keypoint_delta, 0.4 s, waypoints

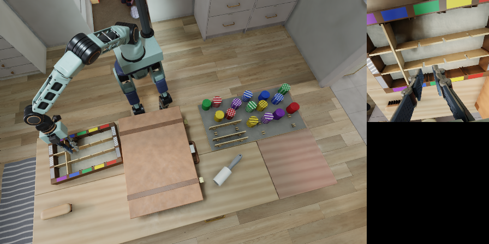R -592 985 244, 12 95 -28, 92 0 40, 24. Base. Camera 1116, -1 93 37, 100 1 0

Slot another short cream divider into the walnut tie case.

R633438523514501505506501520 B500500500
